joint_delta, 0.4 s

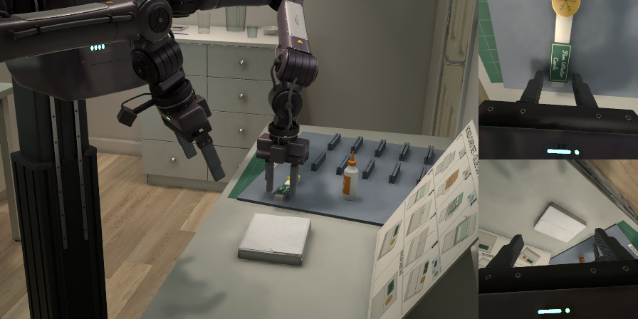R joints 88 38 -87 126 -71 -8 108, 380 -3 203, 14 36 -92, -93 36 0, 110. L joints 91 76 -124 122 -61 -17 61, 319 314 33, 0 0 -100, 94 33 0, 44. Torso joints 782. Base. Camera 1105 -743 600, -61 71 -36, 75 66 2

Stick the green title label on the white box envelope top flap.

L491498497495513494494500 B500500500
